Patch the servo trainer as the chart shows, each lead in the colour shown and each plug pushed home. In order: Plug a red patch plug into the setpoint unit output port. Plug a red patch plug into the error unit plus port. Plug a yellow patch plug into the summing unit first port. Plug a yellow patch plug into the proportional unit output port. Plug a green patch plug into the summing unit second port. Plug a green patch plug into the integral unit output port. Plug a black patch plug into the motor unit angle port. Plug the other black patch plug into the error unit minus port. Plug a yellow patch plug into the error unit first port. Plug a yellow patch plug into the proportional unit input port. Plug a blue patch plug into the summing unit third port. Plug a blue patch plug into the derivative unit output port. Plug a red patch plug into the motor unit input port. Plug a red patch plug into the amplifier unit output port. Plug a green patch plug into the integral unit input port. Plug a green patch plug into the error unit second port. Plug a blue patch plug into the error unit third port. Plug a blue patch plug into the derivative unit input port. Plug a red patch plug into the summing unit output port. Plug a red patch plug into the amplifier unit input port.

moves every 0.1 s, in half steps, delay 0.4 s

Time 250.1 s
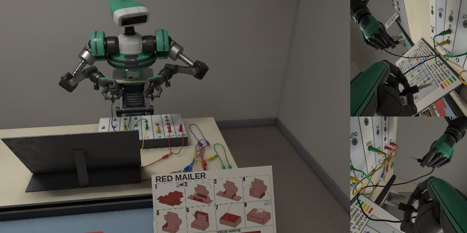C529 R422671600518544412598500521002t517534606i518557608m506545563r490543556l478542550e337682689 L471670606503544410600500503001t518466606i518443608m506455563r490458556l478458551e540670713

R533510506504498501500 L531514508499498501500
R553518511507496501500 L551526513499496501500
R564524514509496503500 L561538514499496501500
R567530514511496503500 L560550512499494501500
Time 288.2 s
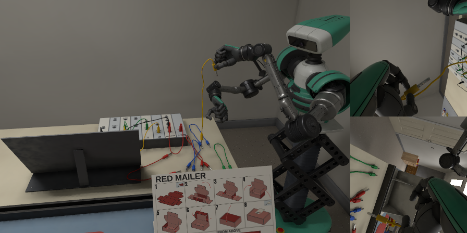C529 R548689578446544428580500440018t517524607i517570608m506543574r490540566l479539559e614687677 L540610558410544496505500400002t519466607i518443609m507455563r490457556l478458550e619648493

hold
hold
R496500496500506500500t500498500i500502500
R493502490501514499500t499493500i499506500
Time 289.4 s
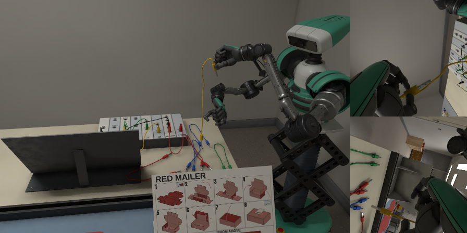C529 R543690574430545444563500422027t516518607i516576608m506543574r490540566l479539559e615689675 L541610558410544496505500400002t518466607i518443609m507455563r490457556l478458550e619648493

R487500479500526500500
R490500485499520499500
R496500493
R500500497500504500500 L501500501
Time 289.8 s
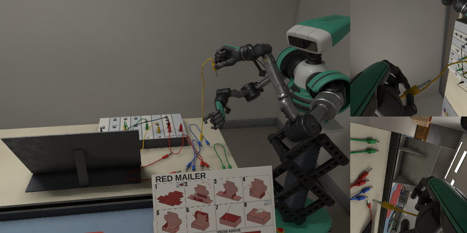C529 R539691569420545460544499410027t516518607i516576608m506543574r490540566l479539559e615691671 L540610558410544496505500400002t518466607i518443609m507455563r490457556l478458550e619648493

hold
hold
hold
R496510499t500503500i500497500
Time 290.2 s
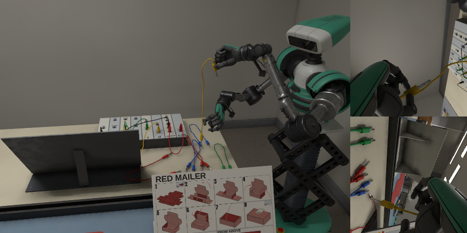C529 R537691566416545471531498405027t516518607i516576608m506543574r490540566l479539559e617693665 L540610558410544496505500400002t518466607i518443609m507455563r490457556l478458550e619648493

R490522496503500500500t500503499i500497499
R484536491t501509498i501492498m500500498r500500498l500500499
R481544488504500501500t500501500i500499500m500501500r500500501l501500500e491492495
R483542489t501505499i501494499m500500499r500500499l500500499e489488500
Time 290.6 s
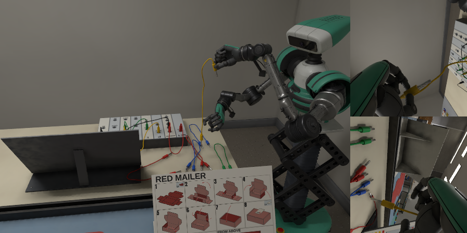C529 R537692566415545472530498405027t516518607i516576608m506543574r490540566l479539559e617693665 L541611558410544496505500400002t518466607i518443609m507455563r490457556l478458550e619648493

R487530493501500501500t500497501i500502501m500500501r500500501l500500501e489490503
R494514497t500498501e494494503
hold
hold
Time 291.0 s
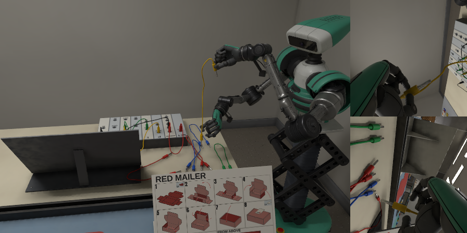C529 R533700564415546473530501405019t516523606i517571607m506544573r490540565l479539559e616693664 L541611558410544496505500400002t518466607i518443609m507455563r490457556l478458550e619648493

hold
hold
R493500499t501503499i500497500
R486500495t501505499i500495500 Lt502484491i504516490
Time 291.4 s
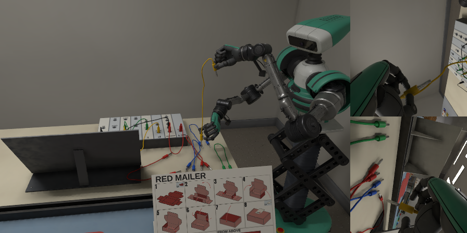C529 R532702564415545473531501405021t516521607i517572607m506544574r490540566l478539560e614691664 L541611558410544496505500400002t518466607i518443609m507455563r490457556l478458550e619648493

R487498493 Lt501485491i503515490
R493498496t500503500i500495500 Lt501486492i503514491
Ri501495500
Rt500502500i501495500 Lt501487492i502513491
Rt500502500i500495500 Lt501487493
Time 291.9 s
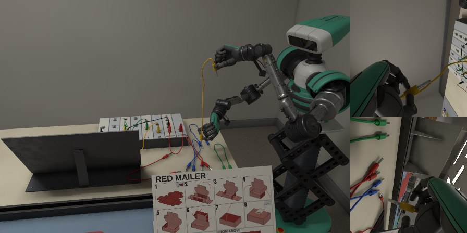C529 R531703563415545473530501405017t517524606i517570607m506544574r490540566l478539560e613690663 L541611558410544496505500400002t518466607i518443609m507455563r490457556l478458550e619648493

Rt500503500i500495500 Lt501488493i502513492
Rt500503500i500495500
Rt501504500i501495500
Rt501504500i501495500
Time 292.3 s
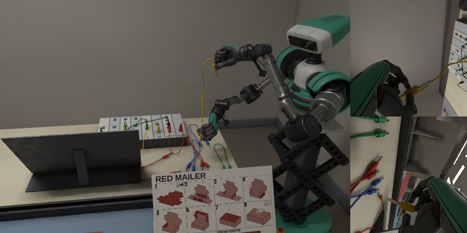C529 R530703563415545473531501405011t517527606i518564608m506544574r490540566l478539560e613690663 L541611558410544496505500400002t518466607i519443609m507455563r490457556l478458550e619648493

Ri500497500
Rt500503498i500496497m500500499r500500499l500500499
Rt500507496i501492495m500500497r500500497l501500497 L500502500
Rt501510494i502490493 L493514504
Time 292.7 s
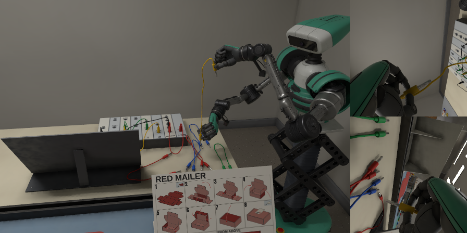C529 R530703563415545473531501405004t517531606i518558608m506543574r490540566l478539560e613690663 L541611558410544496505500400002t517466607i518443609m507455563r490457556l478458550e619648493

R500498503t501509495m500500497r500500497l501501497 L485530508500502500500
R502496518t501511495i503488494m500500497r500500497 L478552512
R503494541500502500500m500500497r500500497l500500498 L475568515500504500500
R505490568500504500500m500500497r500500497l500500498 L475578518500504500500
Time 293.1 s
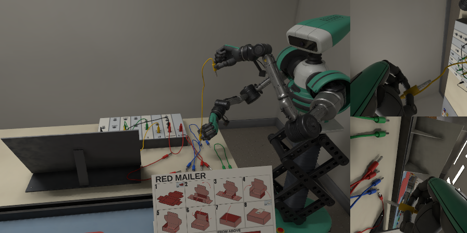C529 R530703563415545473531501405002t518533606i518557608m506544573r490540565l479539558e613690663 L541611558410544496505500400002t517466607i518443609m507455563r490457556l478458550e619648493

R507484586 L478578518500504500500
R504480595500504500500m500500497r500501497l500501498 L484578517500504500500
R498478595500504500500 L486580517
R496474592499506501500i503488492m500500497l500501498 L488580516500502500500
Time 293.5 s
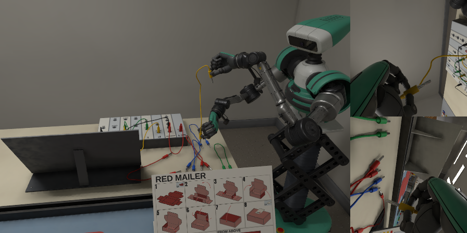C529 R530702567415545474530501405001t518534606i518556608m506544569r490540561l479540555e614690666 L536621560410544497503500400002t517466607i518443609m507455563r490457556l478458550e620653493

R494472591499506501500m500501498r499501499l500501498 L491582516500504500500
R493468589500506500500e521480559 L493582516
R493462589500506500500 L495582514500502500500
R492454584500508500500m500501499r500502499 L496582516500504500500
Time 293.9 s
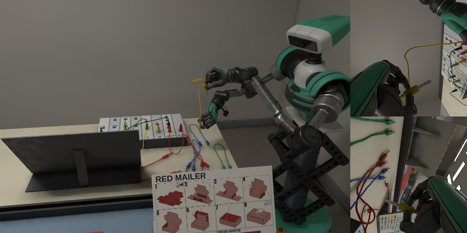C529 R531698586414545476527501404001t518534606i518556609m506544565r490541558l478541553e618688682 L532638564410544500500500400002t517466607i518443609m507455563r490457556l478458550e624661493

R494444577500508500500 L498578514
R496432560499508501500 L497564511
R497424544499510501500 L500546508
R498432523500510500500 L500524506
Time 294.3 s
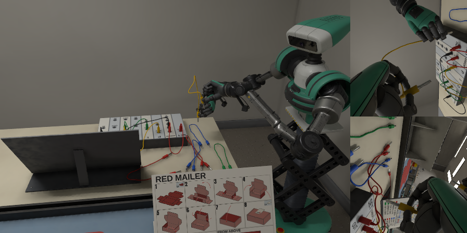C529 R529690608413545480522501403002t518534606i518556608m506545563r490541557l478542551e623682698 L530658568410544502498500400002t517466607i518443609m507455563r490457556l478458550e629670493

R499448507500506500500 L500508500
R499470499500504500500
hold
hold
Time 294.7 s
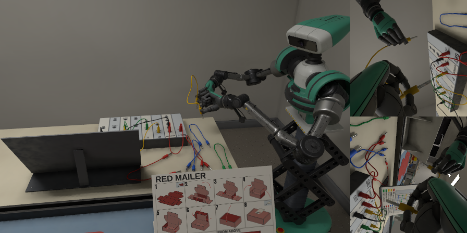C529 R528678619411544485517500401002t518534606i518556608m506545563r490543556l478542551e624678703 L530669570410544503497500400002t517466607i518443609m507455563r490457556l478458550e631674494

hold
hold
hold
L500498503
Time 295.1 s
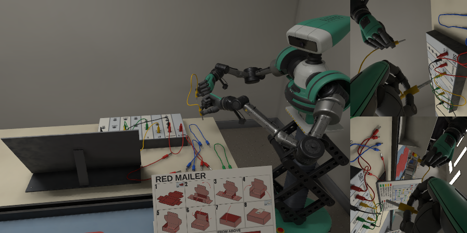C529 R527671620411544488513500401002t518534606i518556608m506545563r490543556l478542551e622676703 L530671570410544503497500400002t517466607i518443609m507455563r490457556l478458550e631674494

hold
hold
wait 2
B499497502
B498492506
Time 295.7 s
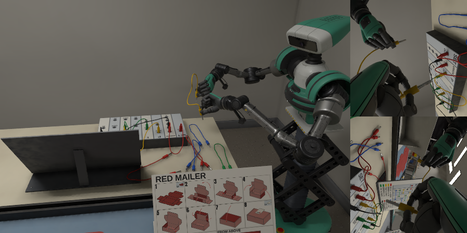C529 R527671620411544488513500401002t518534606i518556608m506545563r490543556l478542551e622676703 L530670570410544503497500400002t517466607i518443609m507455563r490457556l478458550e631674494

R503498503 L501498501 B497487509
L502498504499502501500 B497482512
B496478515
L500500503500500500500 B495474518
B494470521
L501498501 B494466524
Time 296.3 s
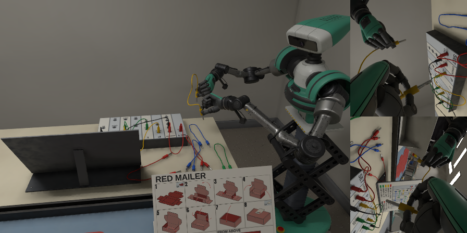C529 R528671620411544487515500401002t518534606i518556608m506545563r490543556l478542551e621676707 L531670571410544502498500400002t517466607i518443609m507455563r490457556l478458550e634674498

B493462526
B492459528
B492456530
B491453532
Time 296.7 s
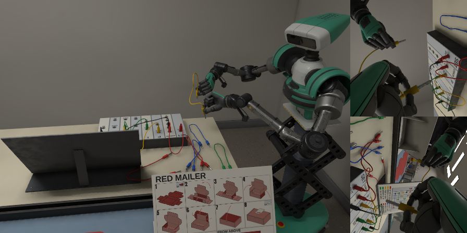C529 R529671624412544482521500402002t518534606i518556608m506545563r490543556l478542551e616676716 L535671575410544497504500400002t517466607i518443609m507455563r490457556l478458550e643674508

B491450535
B491447537
B490445538
B490443539
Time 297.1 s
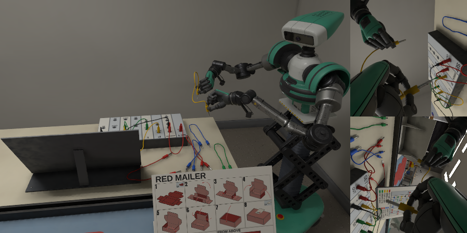C529 R530671629414544475528500404002t518534606i518556608m506545563r490543556l478542551e611676725 L539670580411544490511500401002t517466607i518443609m507455563r490457556l478458550e650674520

Lt502488494 B490442540
B490441540
B489440541
B489439542
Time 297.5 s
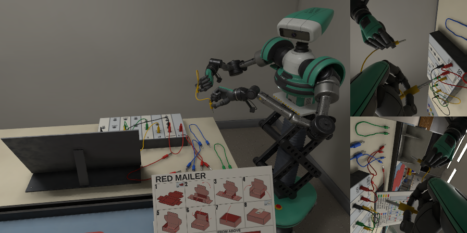C529 R530671635417544466538500407002t518534606i518556608m506545563r490543556l478542551e600676740 L545670588412544481521500402002t517466607i518443609m507455563r490457556l478458550e662674540

B489439542
B490440541
B490441541
B490441540
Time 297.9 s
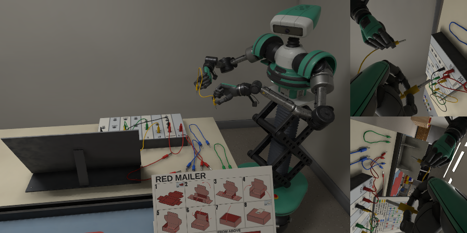C529 R530671643421544456549500413002t518534606i518556608m506545563r490543556l478542551e587676755 L550670597415544470533500406002t518466607i519443609m507455563r490457556l478458550e672674564

Rt500510494 B490442540
B490444539
B490446537
B491448535
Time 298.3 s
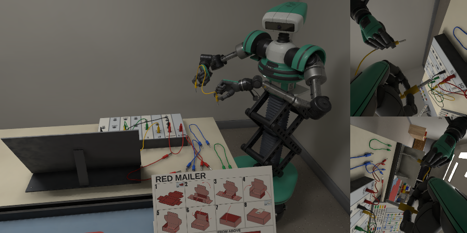C529 R528671651428544446560500420002t518534606i518556608m506545563r490543556l478542551e567676772 L554670609420544459546500411002t518466607i519444609m507455563r490457556l478458550e680674596

B492451534
B492454532
B492457530
B492460527
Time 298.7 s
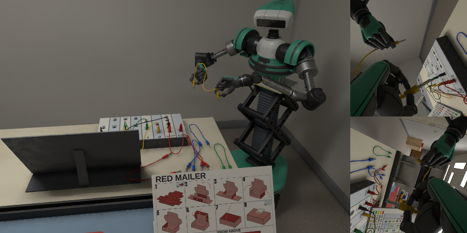C529 R526671657434544439568500427002t518534606i518556608m506545563r490543556l478542551e556676780 L557670618425544451554500416002t518466607i519444609m507455563r490457556l478458550e683674614

B493464525
B494468522
B495472520
B495476517
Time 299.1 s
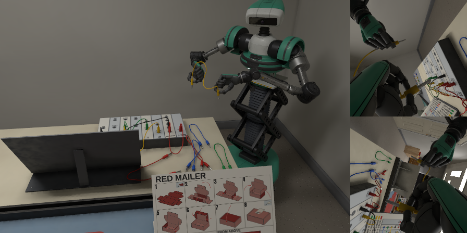C529 R524671663440544433575500433002t518534606i518556608m506545563r490543556l478542551e541676787 L558670627430544444562500422002t518466607i519444609m507455563r490457556l478458550e684674635

B496480514
B497484510
B498489507
B498493505
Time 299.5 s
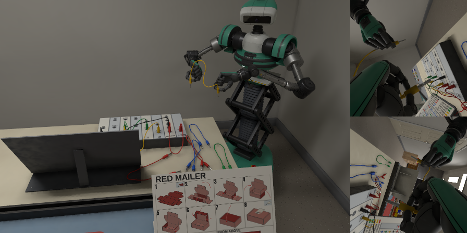C529 R522671666445544429579500439002t518534606i518556608m506545563r490543556l478542551e531676792 L558670633434544440567500426002t518466607i519444609m507455563r490457556l478458550e684674649

hold
B501496503
B503491507
B504483512
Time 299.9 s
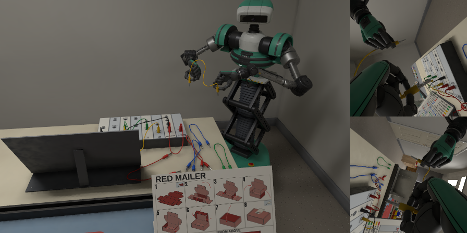C529 R521671668447544427581500441002t518534606i518556608m506545563r490543556l478542551e526676794 L558670636436544437570500428002t518466607i519444609m507455563r490457556l478458550e683674656

B506477515
B508471520
B510465525
B511459529
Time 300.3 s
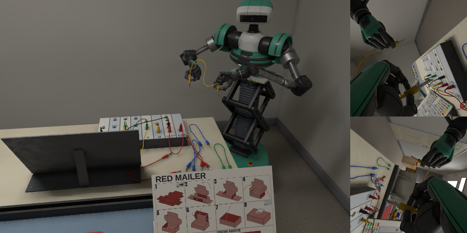C529 R521670667448544427582501442002t518534606i518556608m506545563r490543556l478542551e523676794 L559670636436544437571500429002t518466607i519444609m507455563r490457556l478458550e683674659

B513454532
B514450535
B515445539
B517441542
